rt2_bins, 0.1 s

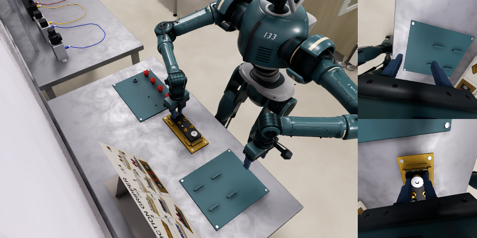R 452 -78 62, 0 0 -100, -99 -11 0, 26. L 397 333 167, 0 0 -100, 100 -2 0, 69. Base. Camera 911 584 1035, -36 -51 -78, -81 58 0

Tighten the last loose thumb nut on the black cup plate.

0 128 128 128 128 128 90 221 128 128 128 128 128 128 96 128 128 128
